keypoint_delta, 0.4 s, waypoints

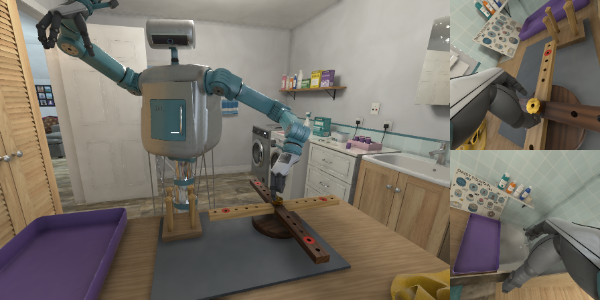R -449 -139 643, 0 100 0, -35 0 -94, 96, tips 15 -12 123, 21 106 124, 4 106 125. L 180 309 616, -1 100 -1, 57 1 82, 32, tips 16 -14 124, 15 -79 126, 6 -43 72. Base. Camera 431, 0 25 97, 100 0 0

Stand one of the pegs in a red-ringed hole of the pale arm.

R500500500 L500500500530501543470499457t499525499i507476500m499450553 B500500500
